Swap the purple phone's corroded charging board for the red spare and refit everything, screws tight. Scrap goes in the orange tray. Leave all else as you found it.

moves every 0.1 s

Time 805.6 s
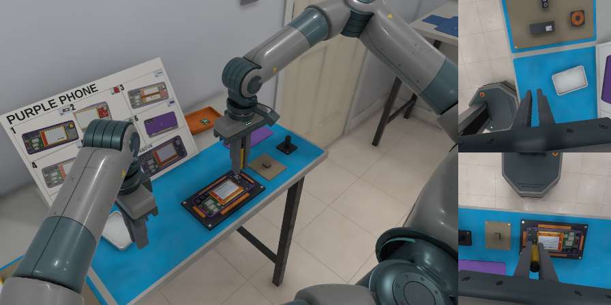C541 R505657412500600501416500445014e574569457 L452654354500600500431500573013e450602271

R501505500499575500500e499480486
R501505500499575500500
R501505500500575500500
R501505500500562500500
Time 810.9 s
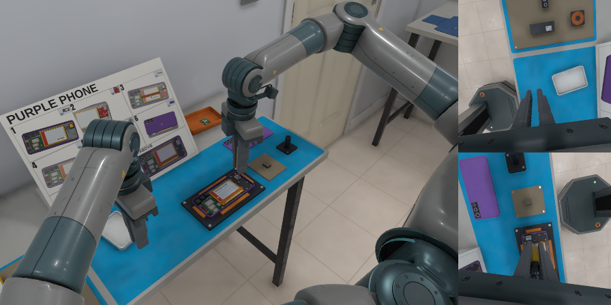C541 R505657413500600501533501406014e574581463 L452654354500600500431500573013e450602271

R501506499499572500500
R501506499500572500500e501485494
R501506499500572500500e500483492
R501506499500572501500
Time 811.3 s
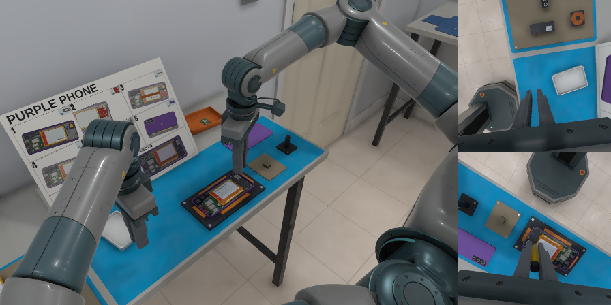C541 R505657413500600500450500413014e574575461 L452654354500600500431500573013e450602271

R501506499500573501500
R500506499500574501500
R500506499500575500500
R500506500500575500500e498480486
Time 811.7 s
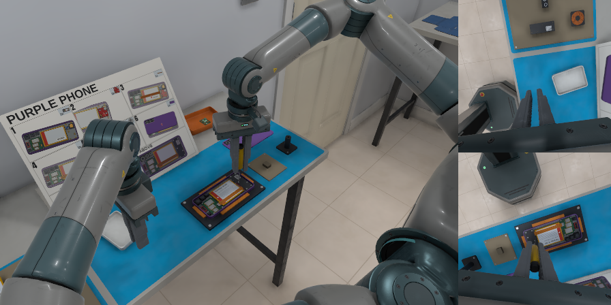C541 R505657412500600500402500483014e574569457 L452654354500600500431500573013e450602271

R500506500500575500500e498479485
R501505500500566501500e499481486
R501505500500543501500e498489490
R501505500500521500500
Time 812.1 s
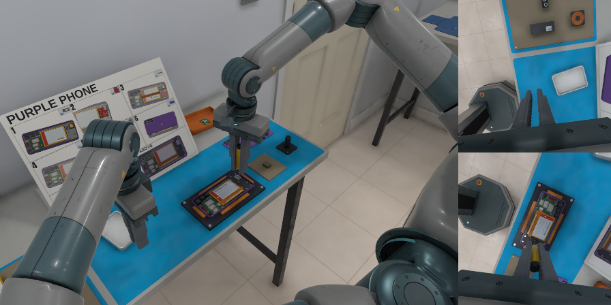C541 R505657412500600500417499556014e575561453 L452654354500600500431500573013e450602271

hold
hold
hold
R501501500500499501500
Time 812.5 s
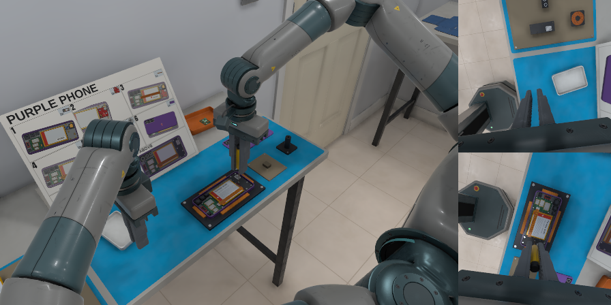C541 R505657412500600500420500560014e574561452 L452654354500600500431500573013e450602271

R501497500500495501500
R502496500500474500500
R502496500500451500500
R503497500500434500500
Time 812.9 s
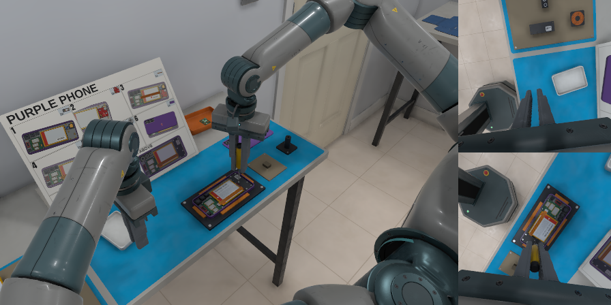C541 R505656412500600500404500527014e575563454 L452654354500600500431500573013e450602271

R502498501500429500500
R502499500500427500500
R502500500500427500500
R502500500500426500500e498522510
